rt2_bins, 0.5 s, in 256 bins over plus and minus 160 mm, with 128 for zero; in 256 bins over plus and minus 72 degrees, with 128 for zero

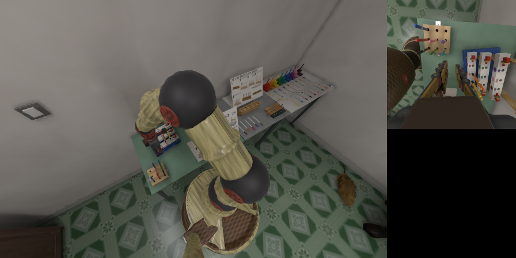R 461 129 206, 1 -1 -100, 100 3 1, 20. Camera 35 152 969, 47 -33 -82, -58 -82 0

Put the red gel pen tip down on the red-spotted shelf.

0 62 179 116 128 128 126 215
